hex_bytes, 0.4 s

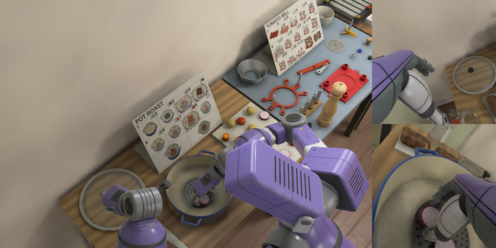R 54 1427 668, 0 100 -1, -89 0 -45, 39, tips 15 18 125, 24 73 125, 6 73 125, -10 43 56. L -182 1029 452, 0 100 0, 81 0 -59, 96, tips 15 12 123, 23 -106 124, 6 -106 125, -10 -40 67. Base. Camera 2196, -1 81 58, 100 1 0

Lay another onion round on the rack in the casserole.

80680480A800800800BDA8037E57FF7FF80C80380180D80C800800800800800800800800800000800800800800800800800800800800800800800800800
